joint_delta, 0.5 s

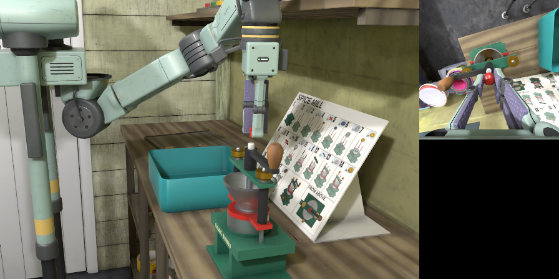R joints 22 118 80 65 -113 -110 -79, 510 -488 280, 0 0 -100, 25 97 0, 20. Torso joints 597. Base. Camera 218 -1175 448, 28 93 -25, 96 -28 1

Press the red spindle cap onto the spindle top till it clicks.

R491502507527487516485491 T499 B500500500
